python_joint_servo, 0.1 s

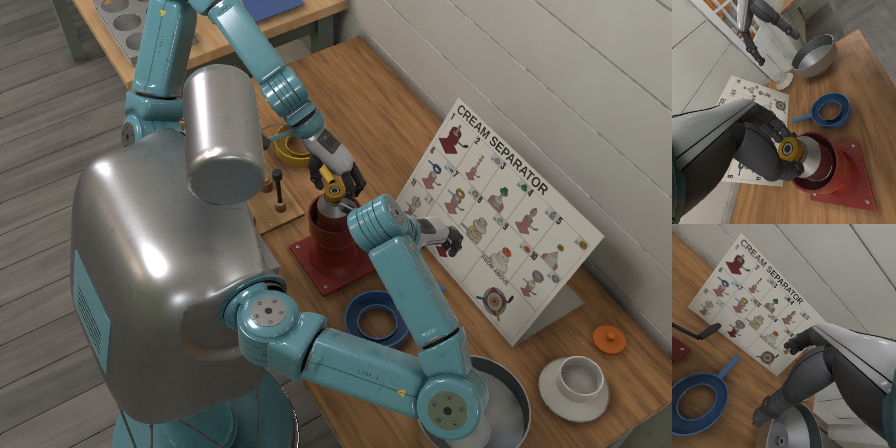R joints 103 58 -38 141 88 -115 73, 420 -240 263, 0 0 -100, 100 0 0, 96, tips 15 -12 123, 21 106 124, 4 106 125. L joints 169 25 -122 133 110 -28 40, 389 4 222, -1 0 -100, -52 85 1, 44, tips 15 -17 124, 21 -76 125, 4 -76 125. Torso joints 130. Base. Camera -68 -804 1333, 30 53 -80, 86 -51 -1
right.servo_j([1.805, 1.019, -0.670, 2.467, 1.531, -2.004, 1.273])
right.gripper.move(0.096)
right.move_thumb(0.015, -0.012, 0.123)
right.move_index(0.021, 0.106, 0.124)
right.move_middle(0.004, 0.106, 0.125)
left.servo_j([2.950, 0.431, -2.125, 2.313, 1.918, -0.486, 0.700])
left.gripper.move(0.044)
left.move_thumb(0.015, -0.017, 0.124)
left.move_index(0.021, -0.076, 0.125)
left.move_middle(0.004, -0.076, 0.125)
torso.move(0.130)
base.move(0.000, 0.000, 0.000)

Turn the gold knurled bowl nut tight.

right.servo_j([1.807, 1.020, -0.667, 2.468, 1.534, -2.004, 1.274])
left.servo_j([2.975, 0.379, -2.055, 2.353, 1.691, -0.636, 1.235])
